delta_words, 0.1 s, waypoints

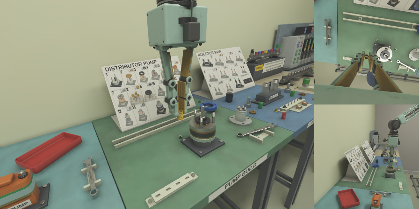R 44 171 401, -3 100 0, 86 2 51, 17. Base. Camera 344, -3 37 93, 100 9 0

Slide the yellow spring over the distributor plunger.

R right 71 up 20 away 49 tipright 2 close 3 B500500500
